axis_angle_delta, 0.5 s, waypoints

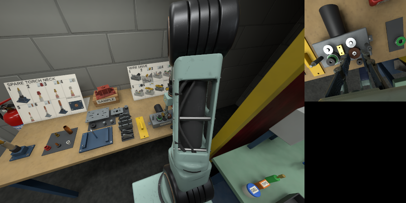R 403 -141 933, 0 0 -100, -2 -100 0, 36. Base. Camera 0 111 1478, 71 -22 -67, -29 -96 0

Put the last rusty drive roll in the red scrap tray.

position: 0.5 -0.6 5.6; rotation: -0.88 -0.23 -0.41 0.2; gripper: 0.0
base: 0.0 0.0 0.0
